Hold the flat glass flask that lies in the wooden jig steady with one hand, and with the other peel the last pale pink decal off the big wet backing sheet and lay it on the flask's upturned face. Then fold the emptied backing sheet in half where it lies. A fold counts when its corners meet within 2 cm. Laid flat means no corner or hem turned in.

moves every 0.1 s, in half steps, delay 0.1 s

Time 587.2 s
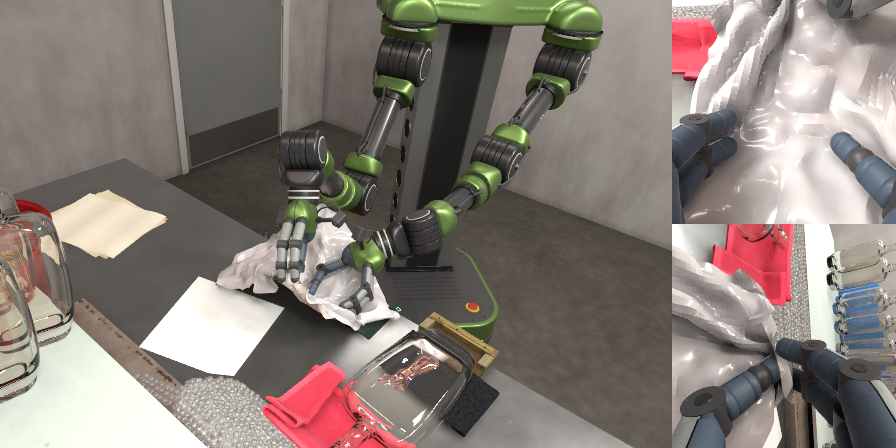C533 R491635412490537408479409466000t500496645i512503646m488502647e522652518 L510659426443534425424513564069t500544646i512457647m488457647e608626524

hold
hold
hold
Lt500501501
hold
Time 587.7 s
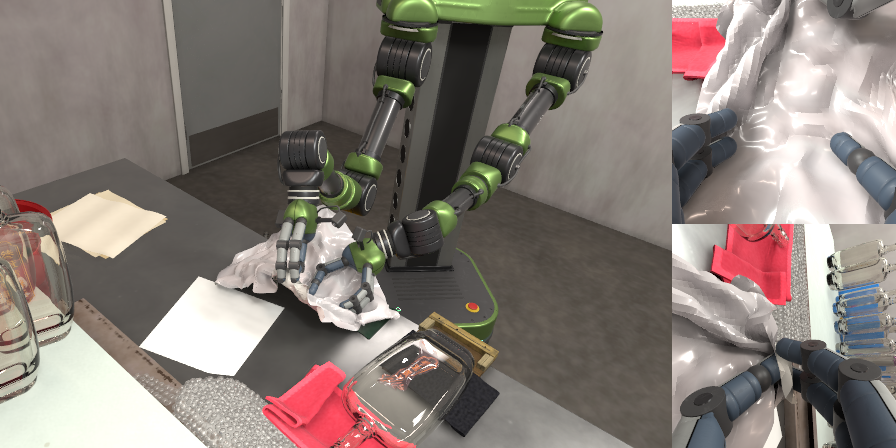C533 R491635412490537408479409465000t500496645i512503646m488502647e522652518 L510659426443534425424513564069t500544645i512457647m488457646e608626524

hold
hold
R496498508 L495504510499496498500t500503500i500497500m500497500
R492498513498498501500 L487504519500494500500t500511500i500491500m500488500
R487498519 L479504526500492500500t500513500i500491500m500487500
R483498520498496501500 L478504528500492500500t500514500i500492500m500488500
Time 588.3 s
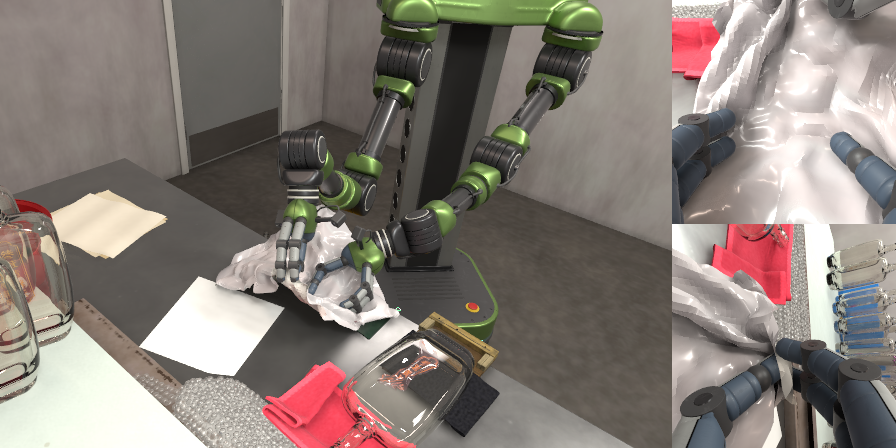C533 R491635412491537408479409466000t500496645i512503646m488502647e522652518 L509659427444534424423513563073t500545646i512455647m488454647e608627525

R483500520 L476504531500490500500t500515499i500494499m500488499
R483500520500496500500 L476504531500490500500t500515498i500495499m500488499
R485500520498496501500 L476504531500490500500t500515497i500495499m500488498
R483498520 L476502531500490500500t500515497m500487498
R483498520498498501500 L476502529501490497500t500515497i500498500
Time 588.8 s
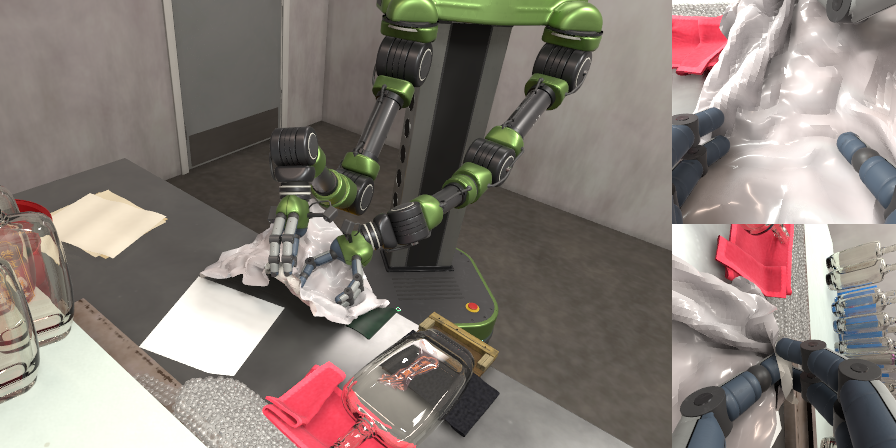C533 R488635416493536407480408466000t500496645i512503646m488502647e520653521 L505659431449533421419511558083t500550646i512448646m488452647e605630530

R485498518498496501500 L476502529501490497500i500501501m500486498
R485498518 L476504531502492499500i500502500m500487498
R485498518498496501500 L478504530500492500500
R485498520 L476504531500492500500t500503500i500501500m500496499
R485498520498498501500 L476504531499492498500t500491501i500504500m500508501
